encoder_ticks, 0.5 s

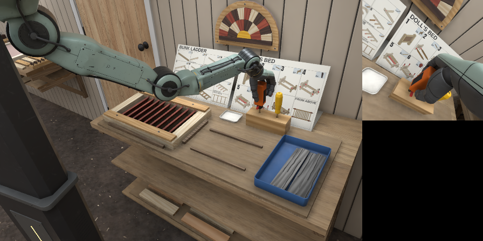R joints 42 46 49 17 -59 -30, 705 -470 998, 4 -5 -100, 96 -28 5, 46, tips 18 25 148, 26 89 150, 5 91 150, -16 82 146. Torso joints 766. Camera -413 -659 1642, 73 40 -56, 41 -91 -12
2525,2572,2610,2244,1379,1704,46,18,25,148,26,89,150,5,91,150,-16,82,146,766

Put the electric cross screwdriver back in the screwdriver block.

2525,2572,2610,2243,1378,1705,59,19,17,149,27,95,150,5,95,150,-16,95,146,766
